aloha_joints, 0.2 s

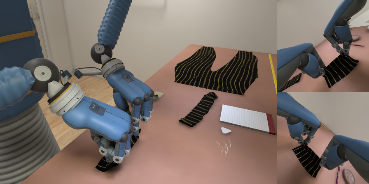R joints 53 31 111 105 -148 -68 49, 676 -34 67, 2 5 -100, 93 37 4, 0, tips 24 60 199, 31 82 200, 11 72 101, -18 69 90. L joints 104 25 37 115 10 52 -52, 672 109 65, 22 -9 -97, -95 19 -23, 0, tips 19 -60 198, 33 -77 199, 11 -72 101, -18 -69 90. Torso joints 298. Camera 952 -403 521, -42 78 -46, 88 47 0
[1.814, 0.436, 0.643, 2.007, 0.183, 0.911, -0.900, 0.00, 0.019, -0.060, 0.198, 0.033, -0.077, 0.199, 0.011, -0.072, 0.101, -0.018, -0.069, 0.090, 0.919, 0.538, 1.931, 1.832, -2.586, -1.185, 0.856, 0.00, 0.024, 0.060, 0.199, 0.031, 0.082, 0.200, 0.011, 0.072, 0.101, -0.018, 0.069, 0.090, 0.298]

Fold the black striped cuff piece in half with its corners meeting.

[1.727, 0.455, 0.657, 2.077, 0.035, 1.111, -0.832, 0.00, 0.028, -0.079, 0.193, 0.033, -0.068, 0.195, 0.011, -0.072, 0.101, -0.018, -0.069, 0.090, 0.874, 0.550, 1.927, 1.896, -2.674, -1.223, 0.936, 0.00, 0.028, 0.076, 0.195, 0.032, 0.072, 0.197, 0.011, 0.072, 0.102, -0.019, 0.068, 0.090, 0.298]
